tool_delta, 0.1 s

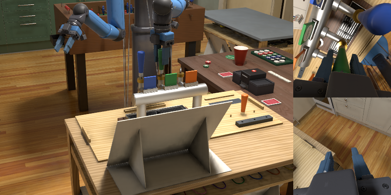R -387 546 1749, -33 64 -69, -90 0 43, 42. L 65 524 1542, 0 100 0, -63 1 78, 38. Base. Camera 838, 0 41 91, 100 -1 0

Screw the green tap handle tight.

R500500500 L500500499500500447500 B500500500
